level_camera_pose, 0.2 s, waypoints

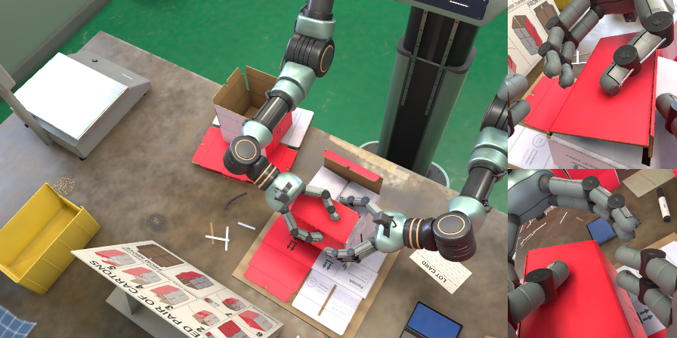R 44 939 410, 72 42 -55, -69 40 -60, 38, tips 0 -28 145, 12 27 146, -12 28 146. L 76 945 407, -86 41 31, 31 -7 95, 105, tips 0 62 146, 12 -60 147, -12 -60 146. Base. Camera 1151, -10 85 51, 99 12 0
R511735352572542445431540440038t500500500i500500500m500500500 L519736352414541531531493595105t500500500i500500500m500500500 B500500500

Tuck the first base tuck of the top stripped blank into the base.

R511735353572542445431538439038t500500499m500499500 L520736353414541531531493595105t500500499i500499500
